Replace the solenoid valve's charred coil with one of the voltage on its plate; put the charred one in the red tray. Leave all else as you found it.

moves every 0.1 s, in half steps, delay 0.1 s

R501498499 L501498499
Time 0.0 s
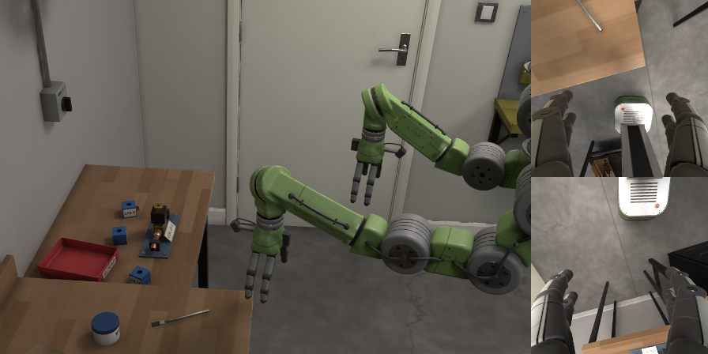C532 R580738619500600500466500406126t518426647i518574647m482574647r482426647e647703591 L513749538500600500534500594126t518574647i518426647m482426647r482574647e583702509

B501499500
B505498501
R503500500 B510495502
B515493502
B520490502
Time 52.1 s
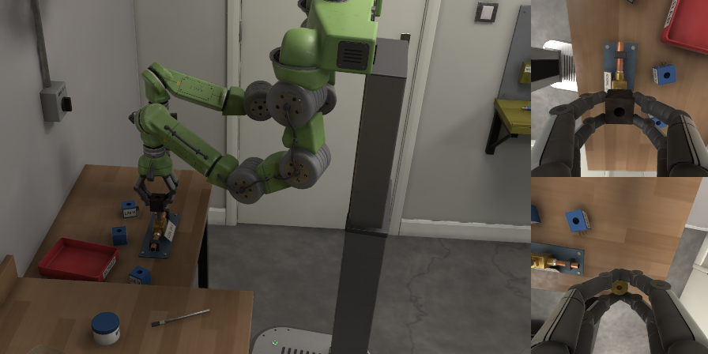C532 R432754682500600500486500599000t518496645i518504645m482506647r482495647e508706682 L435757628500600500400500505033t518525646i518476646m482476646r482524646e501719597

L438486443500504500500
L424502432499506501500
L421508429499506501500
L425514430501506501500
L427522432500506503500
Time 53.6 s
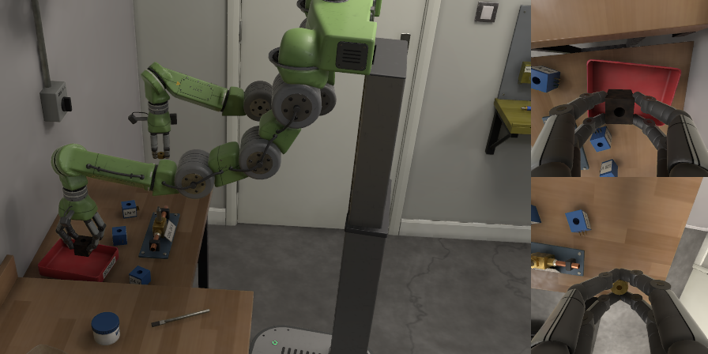C532 R432754682500600500486500599000t518496645i518504645m482506647r482495647e508706682 L392769590501600500401500517033t518525646i518476646m482476646r482524646e469712587

hold
hold
hold
L503496503
hold
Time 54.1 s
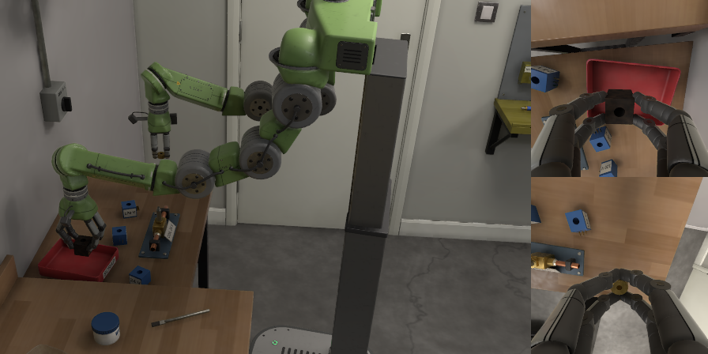C532 R432754682500600500486500599000t518496645i518504645m482506647r482495647e508706682 L391769590500600500401500517033t518525646i518476646m482476646r482524646e469712587

hold
hold
L503510500
L503524500
L503540500
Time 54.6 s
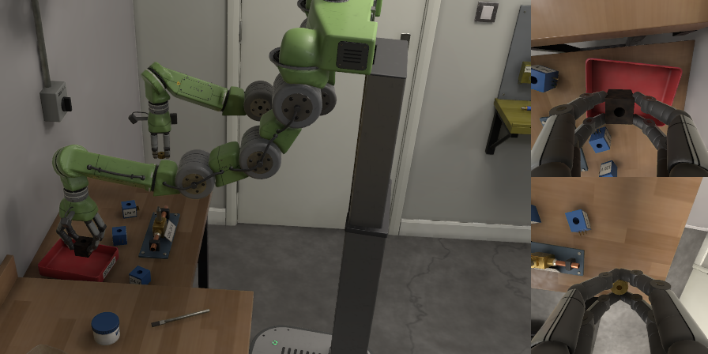C532 R432754682500600500486500599000t518496645i518504645m482506647r482495647e508706682 L392772590500600500401500517033t518525646i518476646m482476646r482524646e469713587

L501546501
L503542500
L503530500
L504518501
L504512501t500487496i500519493m500519493r500480493
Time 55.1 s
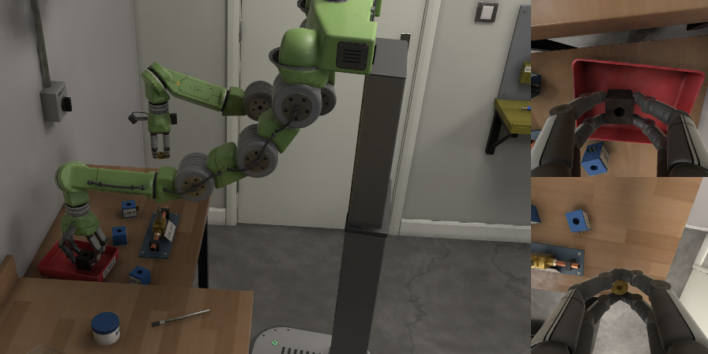C532 R432754682500600500486500599000t518496645i518504645m482506647r482495647e508706682 L391783590500600500401500517033t518525646i518476646m482476646r482524646e469715587

L504506501t500496499i500507498m500507498r500493498
Lt500501500i500499500m500499500r500501500
Lt500501500i500499500m500499500r500501500
Lt500501500i500499500m500498500r500501500
Lt500502500i500498500m500498500r500502500
Lt500506500i500494500m500494500r500506500
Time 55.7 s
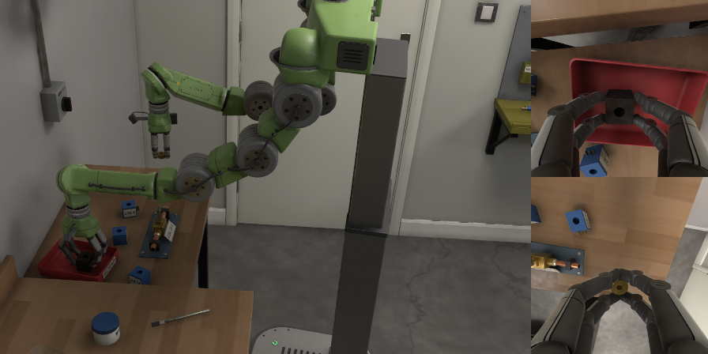C532 R432754682500600500486500599000t518496645i518504645m482506647r482495647e508706682 L391784590500600500401500517038t518527646i518473646m482473646r482527646e469715587

Lt500507500i500493500m500494500r500507500
Lt500505500
hold
L503498500
hold
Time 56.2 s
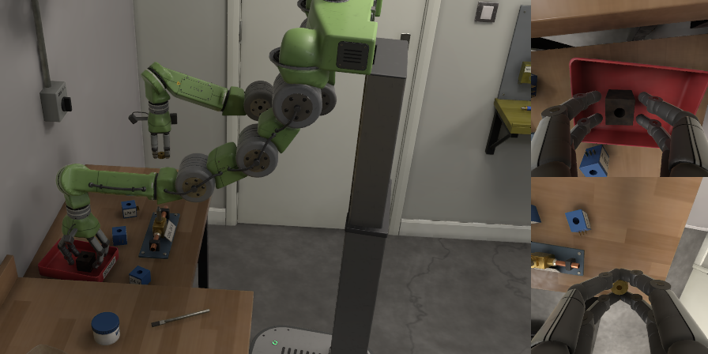C532 R432754682500600500486500599000t518496645i518504645m482506647r482495647e508706682 L392784590500600500401500517052t518534646i518466646m482467646r482534646e469715587

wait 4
L503496500
hold
hold
hold
L503480500
L506458500499502501500t500502500i500498500m500497500r500502500
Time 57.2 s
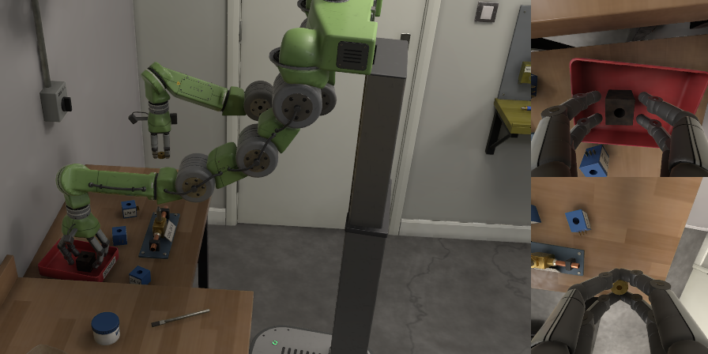C532 R432754682500600500486500599000t518496645i518504645m482506647r482495647e508706682 L392783590500600500401500517052t518534646i518466646m482467646r482534646e469715587

L517436494499508501500
L535428490500514500500i500498501
L567452479501518499500
L594484469500520497500
L606500465500520497500
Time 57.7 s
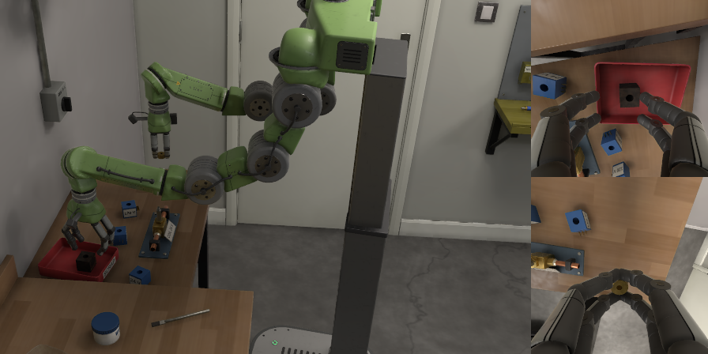C532 R432754682500600500486500599000t518496645i518504645m482506647r482495647e508706682 L402770587499600500404499527056t518536646i518464647m482464646r482536646e482719585

L608502464499518499500
L605506464499518499500
L595510468500518497500t500498501i500502500m500502501r500498501
L567520479500516497500t500496500i500507499m500506500r500494500
L535526490500512497500t500499500i500502499m500502500r500499500
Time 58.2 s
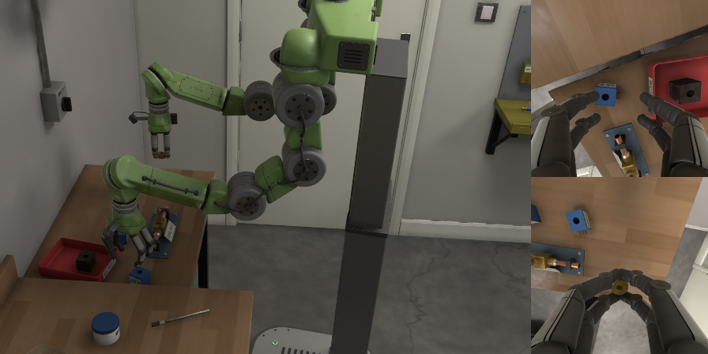C532 R432754682500600500486500599000t518496645i518504645m482506647r482495647e508706682 L428771577499600500410499543054t518535647i518465647m482465646r482535647e504726583

L514520497
Lt500501500i500498500r500502500
hold
L503498500
hold
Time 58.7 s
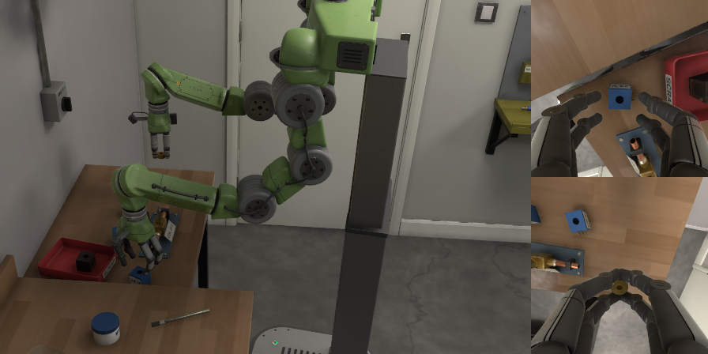C532 R432754682500600500486500599000t518496645i518504645m482506647r482495647e508706682 L430775577500600500411500547052t518534646i518466646m482467646r482534646e506727583

hold
hold
hold
hold
hold
L501510501
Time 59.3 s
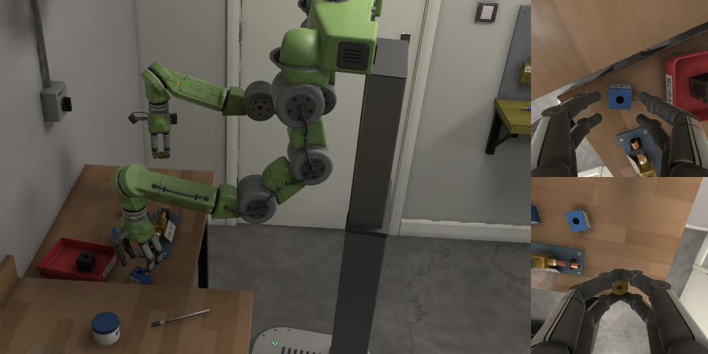C532 R432754682500600500486500599000t518496645i518504645m482506647r482495647e508706682 L430775577500600500411500546052t518534646i518466646m482466646r482534646e506727583

L501522501m500499500
L500530500499502501500
L501532499
L503530500
L503524500
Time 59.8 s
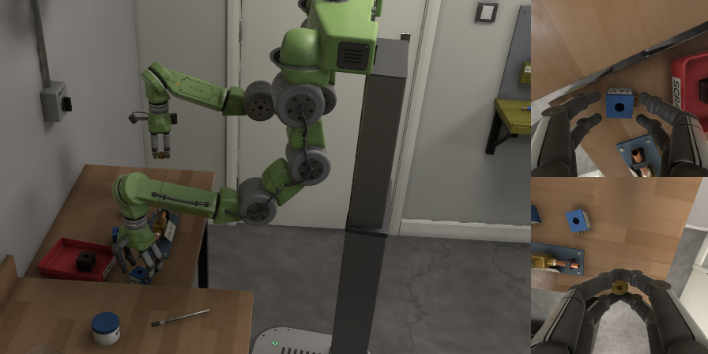C532 R432754682500600500486500599000t518496645i518504645m482506647r482495647e508706682 L430783576500600499412500547052t518534646i518466646m482466646r482534646e507729583

L501514501
hold
hold
Lt500497500i500502500m500502500r500497500
Lt500492500i500508500m500508500r500492500
Lt500498500i500502500m500503500r500497500
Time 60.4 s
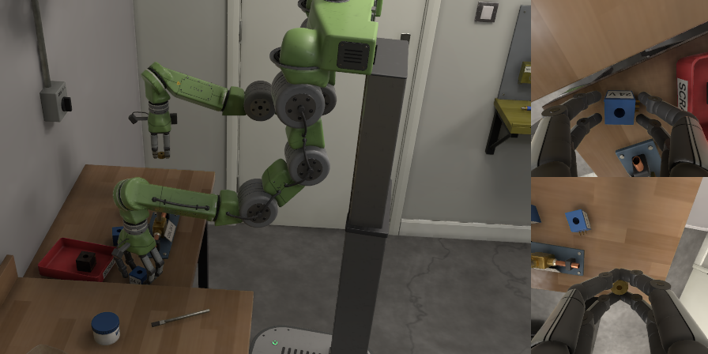C532 R432754682500600500486500599000t518496645i518504645m482506647r482495647e508706682 L430785577500600499412500547046t518531647i518469646m482468646r482531646e507730584

L503498500t500492498i500513497m500513497r500488497
Lt500496500i500503500m500503500r500497500
Li500499501m500499501r500501501
Lt500495499i500508499m500508499r500491498
Lt500487496i500521494m500521494r500479494
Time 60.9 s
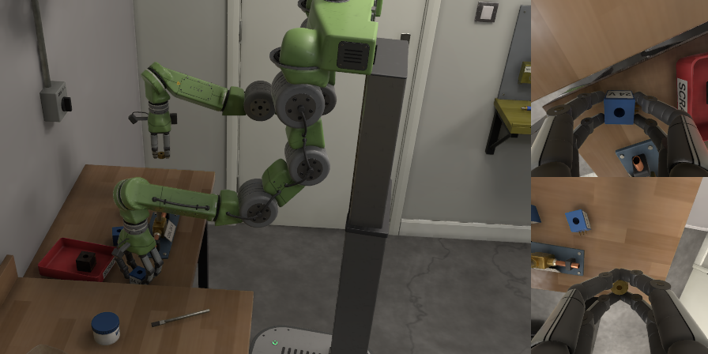C532 R432754682500600500486500599000t518496645i518504645m482506647r482495647e508706682 L430785576500600499412500547038t518526647i518473646m482473646r482527646e507730584

Lt500481493i500530488m500530489r500471489
Lm500528489
Li500528489
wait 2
L501480501
L501458501
L501436501500508500500
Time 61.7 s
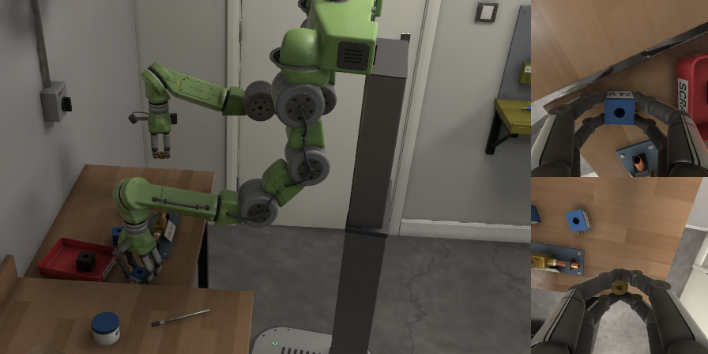C532 R432754682500600500486500599000t518496645i518504645m482506647r482495647e508706682 L430782577500600500412500547035t518526646i518475646m482475646r482526646e507729584

L504424504500520500500
L504426518500530500500
L507440535500536500500
L508454554501538499500
L508462568501538499500
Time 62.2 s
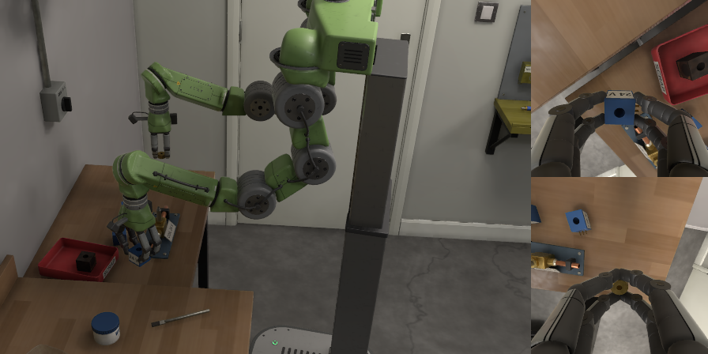C532 R432754682500600500486500599000t518496645i518504645m482506647r482495647e508706682 L431765582499600500425500567035t518526646i518475646m482475646r482526646e506722585

L509466572500538500500
L511468574500538500500
L511468574500538500500
L511470574500538500500
L511476574501538499500
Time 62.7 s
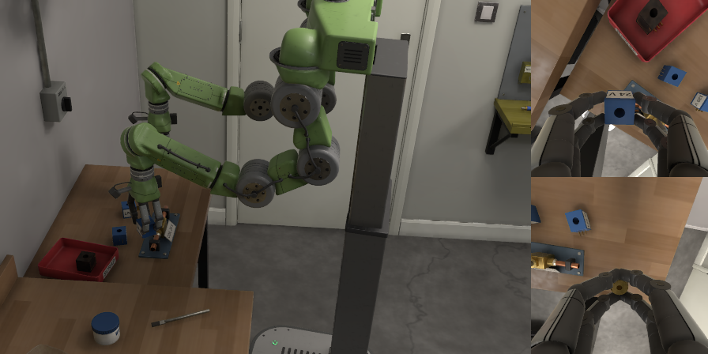C532 R432754682500600500486500599000t518496645i518504645m482506647r482495647e508706682 L433757601499600499454500589035t518526646i518475646m482475646r482526646e506717590

Re497502500 L509482575501538499500e493476518
Re497504500 L509488578500538500500e493480521
L511494576500538500500
L511500571503536500500
L508506562503534500500
